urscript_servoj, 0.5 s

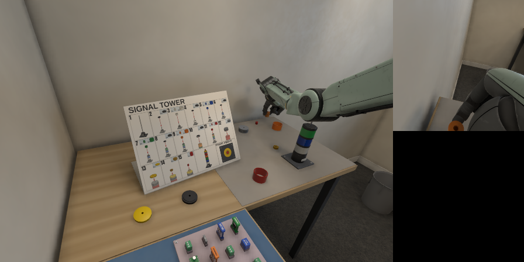R joints 21 47 43 -37 -64 98, 789 -380 66, 41 -8 -91, -20 -98 0, 7, tips 20 37 149, 21 73 151, 8 53 78, -13 50 70. Torso joints 622. Base. Camera 68 477 515, 77 -41 -50, -45 -89 4
servoj([0.3652, 0.8220, 0.7425, -0.6386, -1.1182, 1.7057])
rq_move(240)
set_thumb([0.020, 0.037, 0.149])
set_index([0.021, 0.073, 0.151])
set_middle([0.008, 0.053, 0.078])
set_ring([-0.013, 0.050, 0.070])
set_torso([0.622])
set_base([0.000, 0.000, 0.0000])

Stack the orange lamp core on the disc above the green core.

servoj([0.3648, 0.8186, 0.7498, -0.6371, -1.1233, 1.7026])
rq_move(255)
set_thumb([0.021, 0.049, 0.146])
set_index([0.023, 0.062, 0.147])
set_middle([0.008, 0.054, 0.076])
set_ring([-0.013, 0.052, 0.068])
set_torso([0.674])
